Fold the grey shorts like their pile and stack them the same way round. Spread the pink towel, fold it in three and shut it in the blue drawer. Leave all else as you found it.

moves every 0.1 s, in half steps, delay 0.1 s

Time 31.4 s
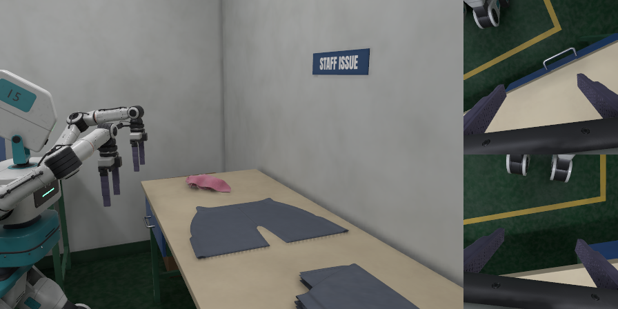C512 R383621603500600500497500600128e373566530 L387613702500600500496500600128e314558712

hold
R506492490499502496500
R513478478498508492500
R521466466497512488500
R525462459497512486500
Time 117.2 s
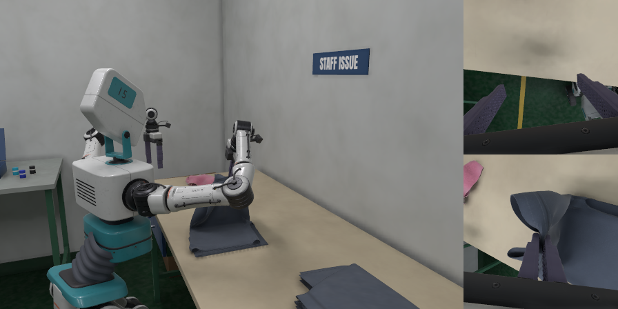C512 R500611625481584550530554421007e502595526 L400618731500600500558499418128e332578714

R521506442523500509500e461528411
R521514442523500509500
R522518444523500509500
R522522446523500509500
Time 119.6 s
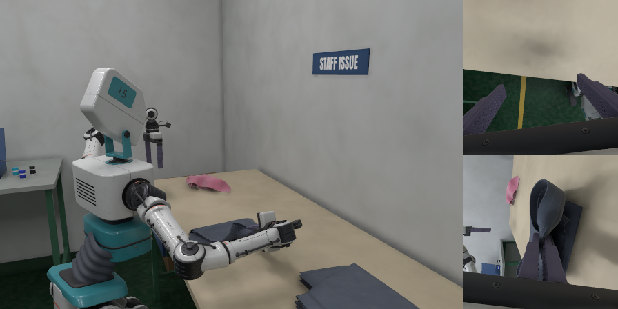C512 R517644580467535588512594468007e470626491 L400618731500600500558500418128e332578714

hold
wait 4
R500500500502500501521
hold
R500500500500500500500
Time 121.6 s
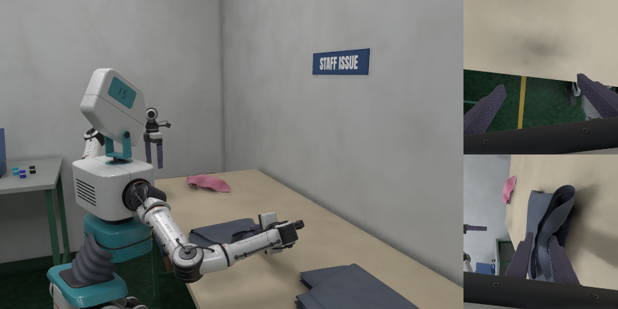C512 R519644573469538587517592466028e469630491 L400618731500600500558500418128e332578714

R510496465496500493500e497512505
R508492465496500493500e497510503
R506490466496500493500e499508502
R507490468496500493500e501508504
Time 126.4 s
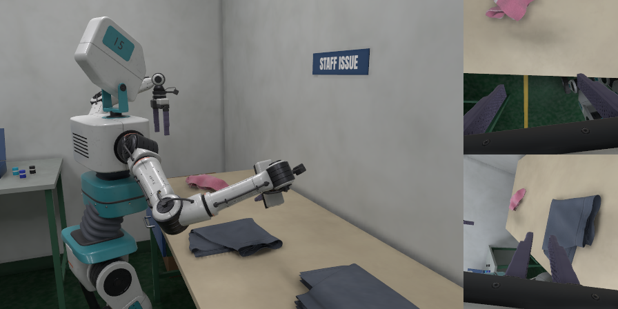C512 R518597541485546587523587458028e460591486 L415576728500600500548499412128e342536717

R500500498 B500500437
B500500443
B500500455
R500500502 B500500470
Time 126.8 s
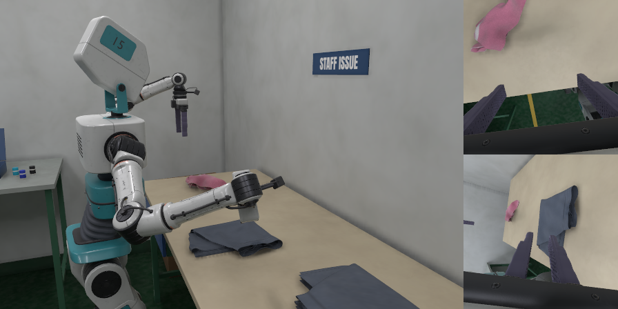C512 R507597516501546589515588454028e439591472 L440576719500600500531500405128e368536722

B500500487
R501500504 L497500503
hold
hold
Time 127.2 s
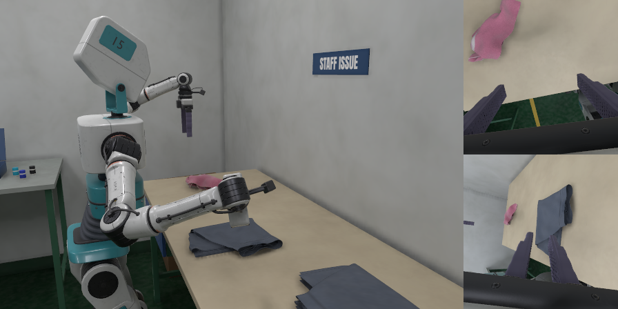C512 R504597512505546589513588454028e432591469 L445576717500600500528500404128e375536723

hold
R504504509498500500540 L501506487500490500460
R507506519494500499540 L505514476500480500460
R506506525492498500540e499486494 L506518472500476500460
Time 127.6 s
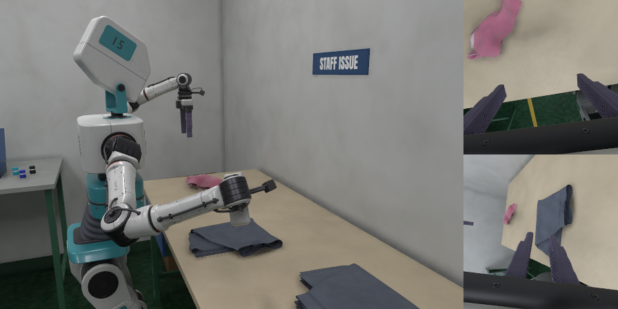C512 R505598514505548587514586452031e433591469 L445577714500600500535500406114e375536723

R508508527492498500540e503482493 L506518472500476500460
R508508527493498497520e500480492 L505516470500474500500
R508508527493500497500e498476490 L505518470500474500500
R509508529492500500500 L505518468498474500500
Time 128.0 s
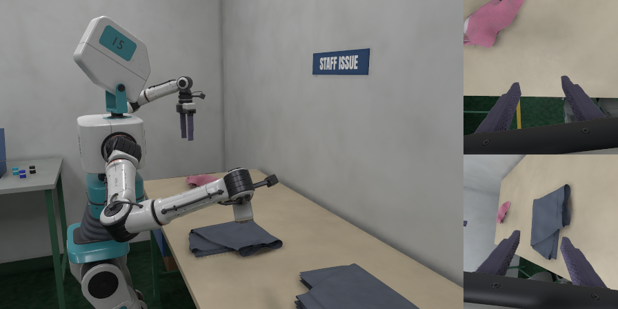C512 R507600520504553584515583447073e433586467 L446581708500600500553500415074e376536723

R509510531492498500500 L505518468498474500500
R510510533489498498500 L505518468500472500500
R510510533489500498500 L507518468500472500500
R510510535490500500500 L507520468500472500500
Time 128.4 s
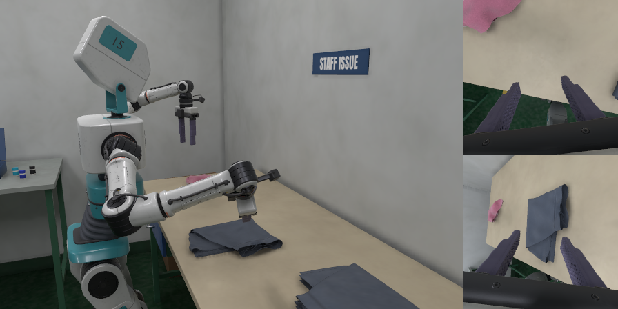C512 R509602528503560580516579441073e435582467 L447585701500600500570500428074e378536723

R513510536490498500500 L506520466500470500500
R513510536489498498500 L506520464500470500500e509490496
R511510537489498498500 L508520463498470500500
R509510539489498498500e520464499 L508518463498470500500
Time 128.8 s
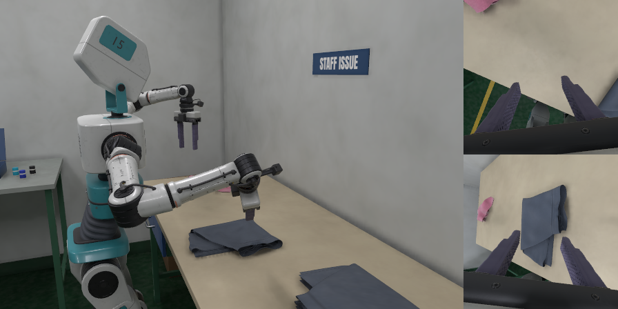C512 R511604536502566575517573434073e440576467 L449590693500600500585500447074e381535722

R512510540489498498500e520458499 L508520463500468500500
R510510543489498498500e528456504 L507520461500468498500
R510510543487500499500e528458506 L507518461500468498500
R511510545487500499500e531462509 L507518461500468500500
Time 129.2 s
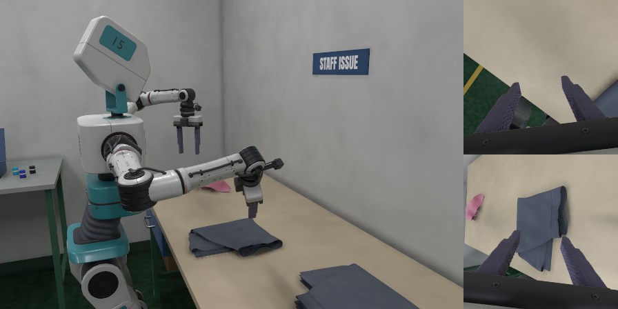C512 R514607545501573568519567428073e446567467 L451594684500600500595500469074e385533720

R511510545489498498500e534464515 L509520461500468500500
R511508545489498496500e535466517 L509520459498468500500
R509510545487498497500e538466520 L509518459498468500500
R507510548487498499500e543468525 L509518459500466500500
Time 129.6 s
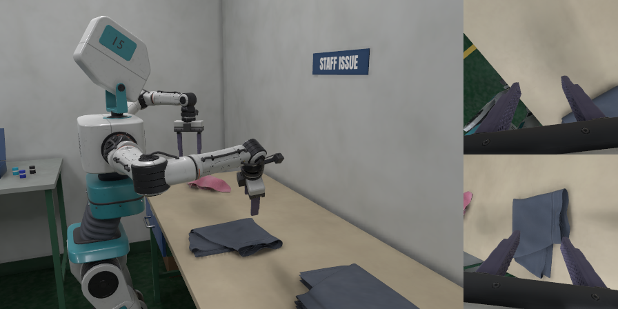C512 R516609554501578562521560423073e452560470 L452598676500600500600500491074e389532718

R508508550487498499500e541476525 L511518458500466500500
R507508548487498499500 L510516456500468500500
R506508550487498499500 L510516456500466500500
R506506550487498497500 L510518456498466500500
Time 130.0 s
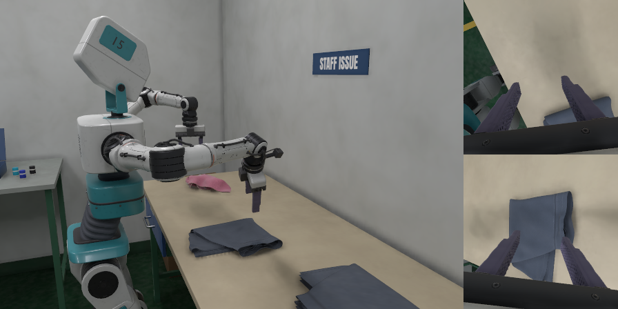C512 R517611565501584554522552418073e461554476 L454602667500600501599500517074e396529715

R504506551487498499500 L510518455498466499500e529486477
R504506551487498499500 L512516454498468500500
R504508551487498499500 L512514454498468500500
R504508551487498499500e538466555 L512514454498468500500
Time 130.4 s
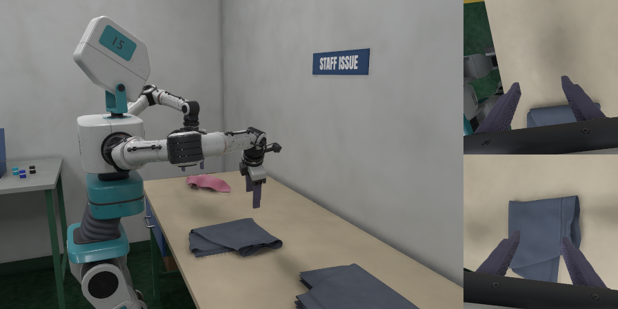C512 R518612577501590544525543413073e471547486 L457606656499600500591501541074e404527709

R502508551487498497500 L512514454496468501500
R500506551487498497500 L512516454496468501500
R497508550487498499500 L512516456498468500500
R499510548487498499500 L512516456498468500500
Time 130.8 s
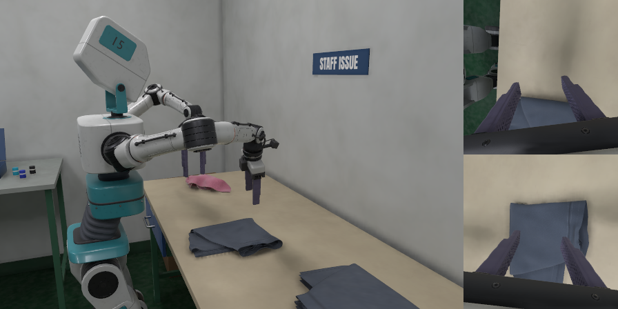C512 R518614589501594535526533410073e479541499 L460610646499600498578502563074e411526703

R498512546487498499500 L512516456496468501500e526492471
R498512546489498498500 L512516456496470501500
R498514544489498498500 L511516458498470500500
R497516542487498499500e515488564 L511518460498470500500
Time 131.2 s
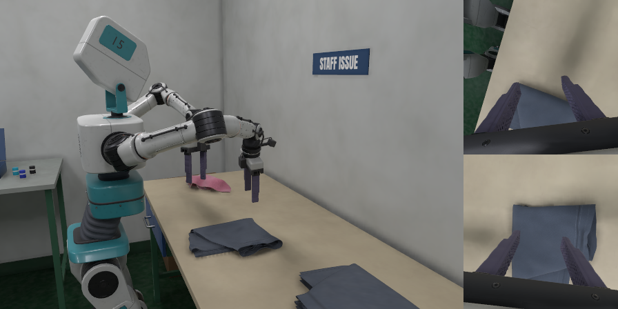C512 R518617599501597526528524407073e485537513 L462613636499600496560504580074e418524696

R495516540487498499500e511488565 L511520460496470499500
R495518538489498498500e510494561 L510520463496470499500
R496520536489498498500 L510520465498470500500
R495522532489498498500 L511522467498470500500
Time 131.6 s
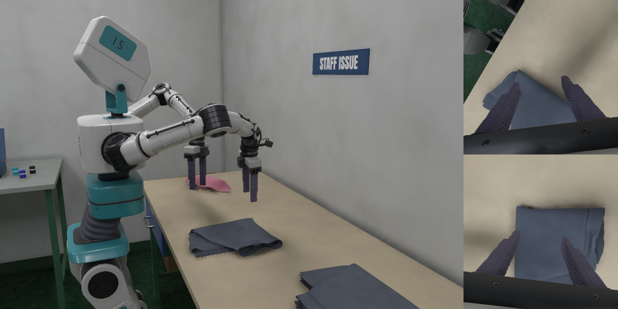C512 R517621609501599515530514406073e489535531 L465618627500600494537506593074e424524688

R495522532489498498500 L509524469498470500500
R495524530489498498500 L510524471498472500500
R494526528489498498500 L510526471496472501500e516502472
R493528524489498498500 L508528473496472501500
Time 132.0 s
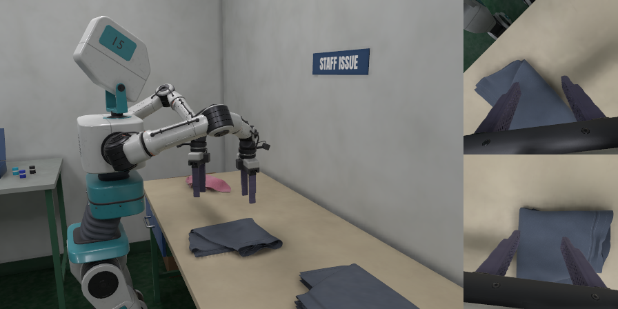C512 R516627615502600506532505405073e490538544 L467624620500600492515508599074e429525682

R495526522491498498500 L507528476498474500500
R494526520491498498500e496506544 L505530478498474500500
R494528518491498498500 L508530480498474500500
R494526518492498500500 L506530482498474500500
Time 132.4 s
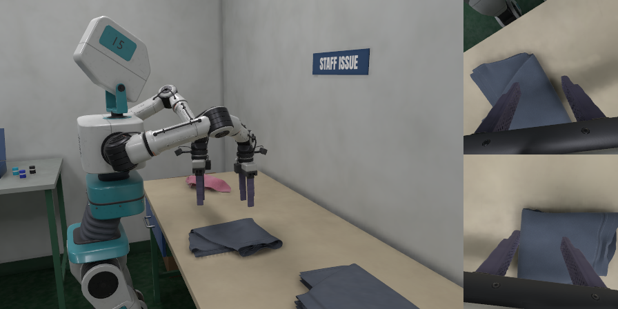C512 R514632620503600500533499406073e489539551 L468630615501600491496509600074e431527678

R495526515492500500500 L504532483498476500500
R495526515492500500500 L505532485498476500500
R495526514494498499500 L505530486498476500500
R495522514493498497500 L505530486498478499500
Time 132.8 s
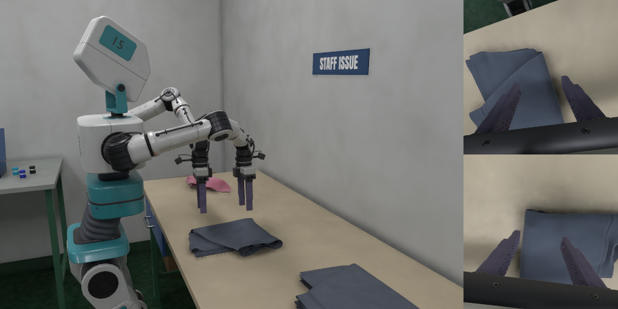C512 R513639623503600493534492406073e488545562 L470638611502599490475510596074e435530672

R494520512493498497500 L505528486498480499500
R497512507 L502516491498488500500
hold
R500500500
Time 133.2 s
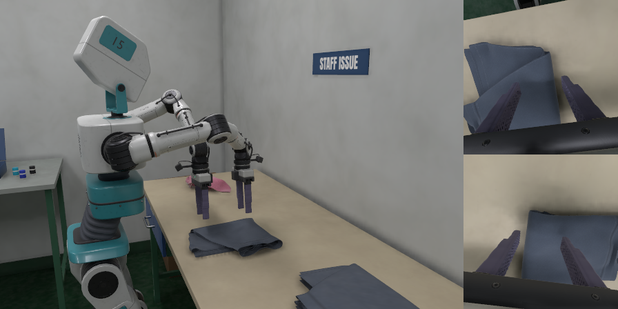C512 R512642625504599490534489407073e487547566 L470641610504599489466511593074e437531670

L500500500
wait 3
L500500502
hold
hold
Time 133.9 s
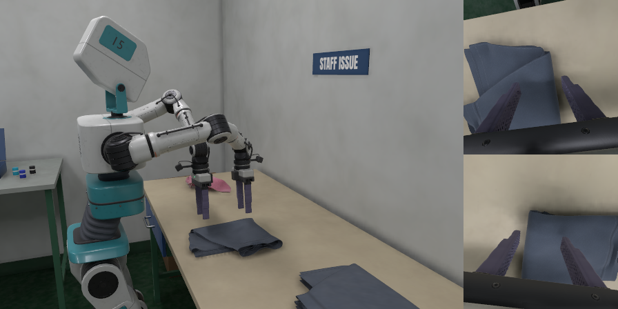C512 R512642625504599490534489407073e487547566 L470641610504599489466511593074e437531670

hold
R500510500 L502510500e502500491
R498522499 L502522500
R496530499 L502528500
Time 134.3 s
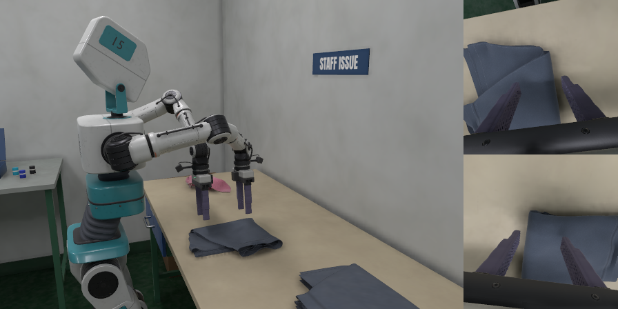C512 R512643625504599490534489407073e487547566 L471643610504599489466511593074e437531669

R496534499 L502532501
R496536499 L502536501
R496538499 L502538500
R496536499 L500538500e510526498
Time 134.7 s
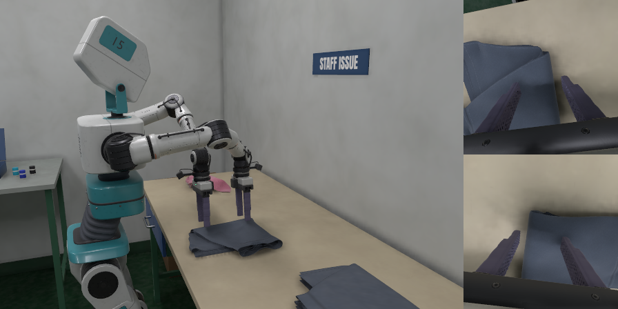C512 R511652625504599490534489407073e488553567 L471652610503599489466511593074e440537667

R496534499e502528500 L502534501e510536506
R498530499e502526500 L502530501e508536508
R498526499e500516502 L502524500e506528507
R498514499 L500512500e503516503
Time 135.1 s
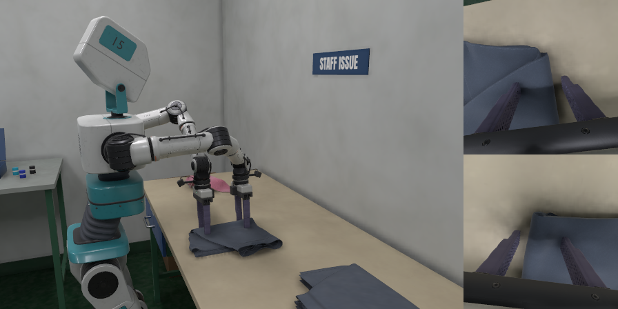C512 R511659624504599490534489407073e488558567 L471659610504599489466511593074e441544669

L500504500
hold
hold
R503502493496500501494 L503500493498500499482
R505502486494500499500 L505500486493500497500
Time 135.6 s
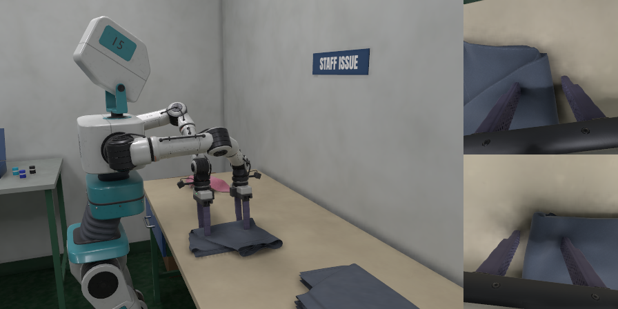C512 R511659624504599489534488407073e488558567 L472659610504599489466512593074e441545669

R504502489496500499500 L506502488
L501502496
hold
R500502498500500500494 L500500500
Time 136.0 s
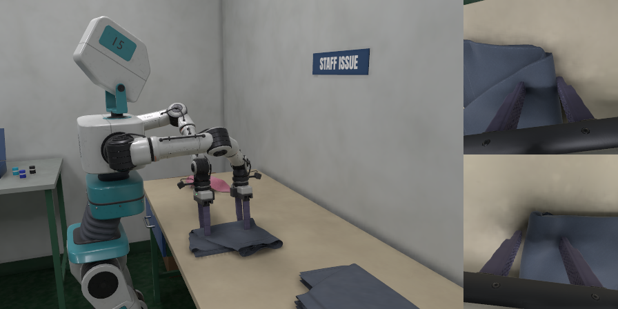C512 R511659622505599487534486407067e488558567 L472659608505599486466515593056e441546670

hold
R500500500500500500494
hold
R500502502500500500497
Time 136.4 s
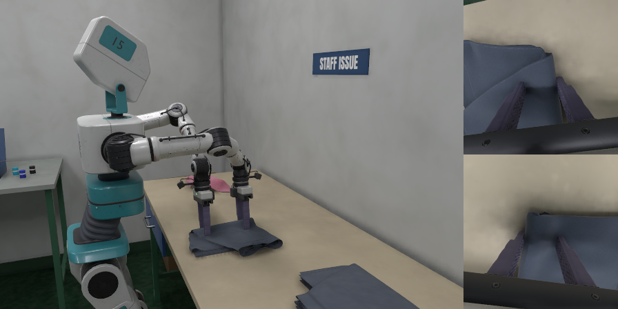C512 R511659622505599486534485407056e488558567 L472659608505599486466515593056e441546670

hold
hold
R503500493500500500494 L504500493500500500490
R505500486 L507500484498500499490
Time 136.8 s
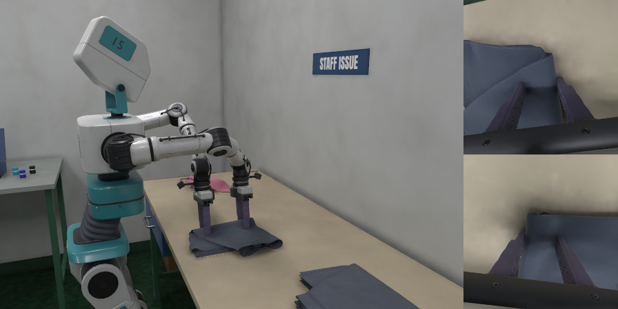C512 R511659622505599486534485407053e488558568 L472659608505599486466515593056e441546670

R504502489500500500494 L503500487498500499490
R503502495
R502500500500500500495 L500500500500500500490
hold
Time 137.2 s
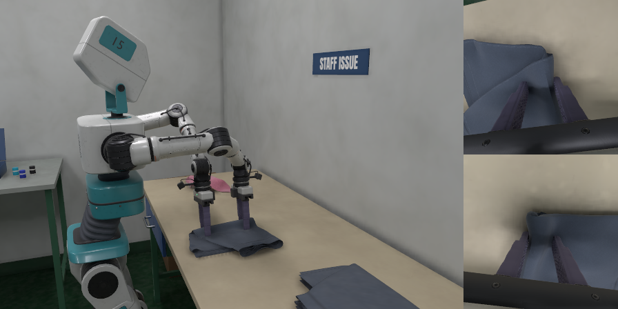C512 R512659620505599486534485407037e488558566 L473659606506599485466516593037e442546669

R500502500
hold
hold
R504500491500500500494 L504500491500500500494
R506500482 L507498484
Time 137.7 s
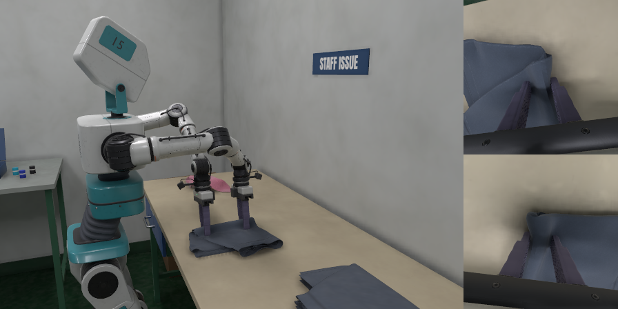C512 R512658620506599486534485407031e489557565 L473659605506599485466516593030e442546668

R505502486500502500494 L503498487500500502494
hold
R502502500500500500494 L500502500500500500494
L500502500
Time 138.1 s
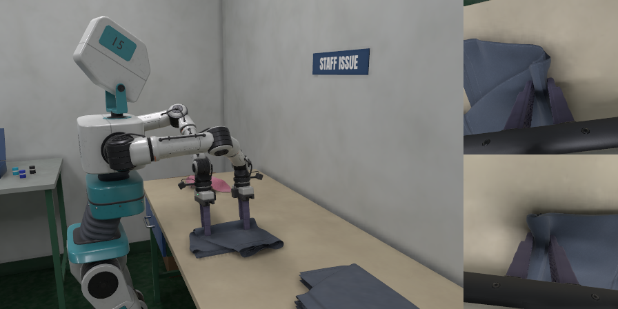C512 R513658618506599486534485407021e489557564 L474658604505599486466515593019e442547667

R501502498500500500494 L500502498500500500494
hold
R500502500500500500494 L500502500498500500495
hold
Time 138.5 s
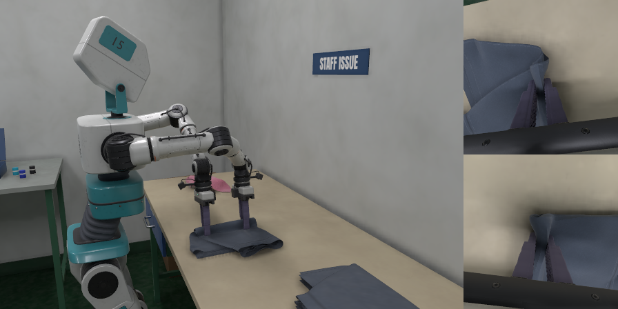C512 R513658618506599486534485407014e489557564 L474658604505599485466516593010e442547667

R502504500500500500495 L500502500500500500497
hold
R500504500500500500496
R500504500500500500504
R501496498 L500494498500500502497
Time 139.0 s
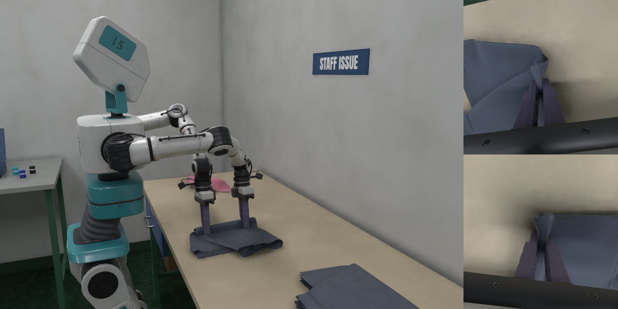C512 R513658618506599486534485407013e489557564 L474658604506599485466516593009e442547667

R501484498502500501500 L500484498502500501504
R501474498505500503500e503478487 L502474500504500501504
R501466498505500503500 L501466498507500503500
R501460498506500501500 L501462496507500503500
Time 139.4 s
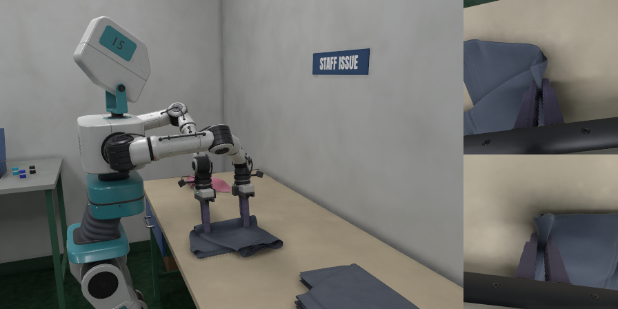C512 R513655617505599487534487407012e490554562 L474655603505599487466514593008e442545667

R501460498507500503500 L501460496507500503500
R503458495507500503500 L503456493505500503500
R504456493507500503500 L504458491505500503500e496476484
R504458489505500503500 L504458491507500503500
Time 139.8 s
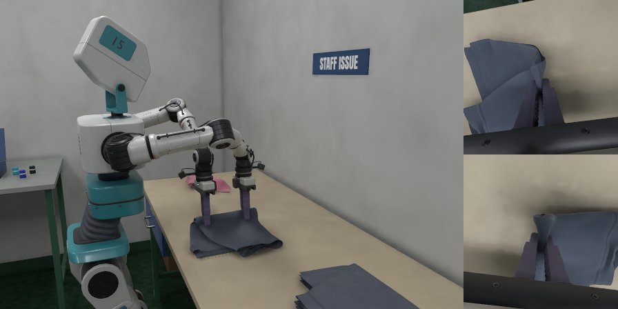C512 R513646617503600492535492407012e491549556 L474646602503600492465509593008e441540665

R504458489505500503500 L503460487507502503500
R504462489507500503500e499478471 L503462487507500503500
R506464488507500503500e499480471 L506464488507500503500
R506470488e498484476 L504468489
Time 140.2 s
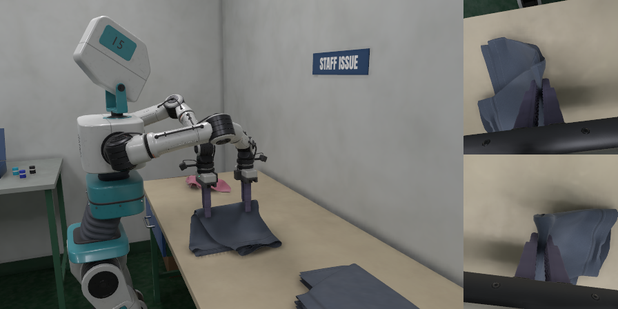C512 R514636614501600498535498406012e491543547 L475636599501600497465503594008e440535659

R504474491504500501500e499488480 L504474489502500501500
R501484494 L503484493502500501500
R501492498
L500498500
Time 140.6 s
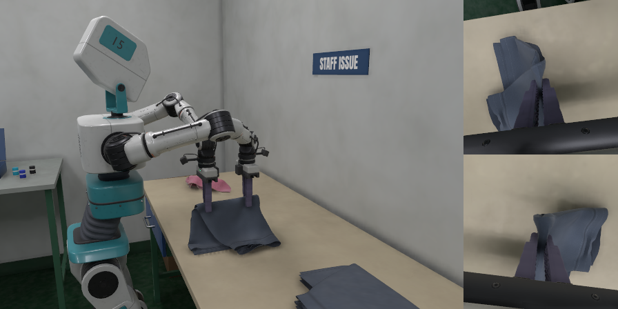C512 R515631612500600500535500406012e491541544 L476631598500600500466500594008e440534657

hold
hold
hold
R500488500 L500490502
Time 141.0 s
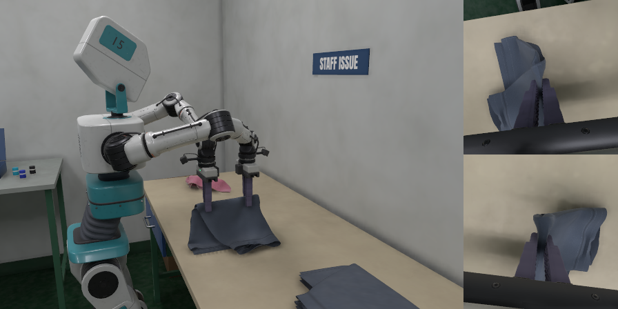C512 R515631612500600500535500406012e491541544 L476631598500600500466500594008e440534657

R499478502 L499478502
R499472502 L499472502
R499472502 L499472502
R499470504 L499470504
